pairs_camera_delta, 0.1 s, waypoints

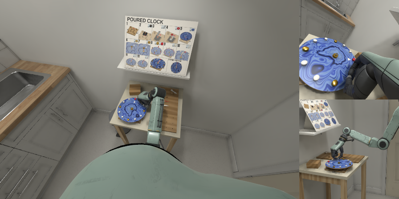R -46 47 940, 0 61 79, -73 -54 41, 0, tips 22 41 128, 25 69 131, 8 53 82, -13 50 72. Base. Head -17 53. Camera 822, 0 -61 -80

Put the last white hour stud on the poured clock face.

position x=+0 y=+3 z=+4 rotation rx=+0.1 ry=+0.4 rz=+0.2 grip=-1 thumb thumb_x=+1 thumb_y=+3 thumb_z=-1 index index_x=+0 index_y=-2 index_z=-1 middle middle_x=+0 middle_y=+0 middle_z=+0 ring ring_x=+0 ring_y=+0 ring_z=+0 | base forward=+0 left=+0 turn_left=+0.0 | head pan=+0.8 tilt=+0.0
